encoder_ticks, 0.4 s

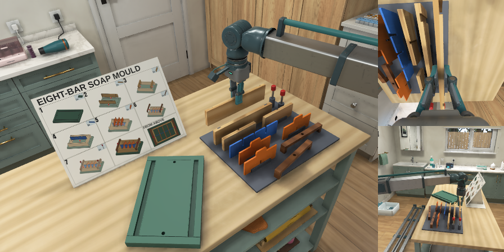R joints 72 94 216 171 0 -94 -73, 307 -805 124, 0 0 -100, 1 -100 0, 11. Torso joints 618. Base. Camera 810 -191 657, -35 -70 -63, -85 52 -10
2871,3121,216,171,2048,974,1219,11,618,0,0,2048

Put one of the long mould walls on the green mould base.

2816,3168,222,179,2047,928,1509,0,618,0,0,2048
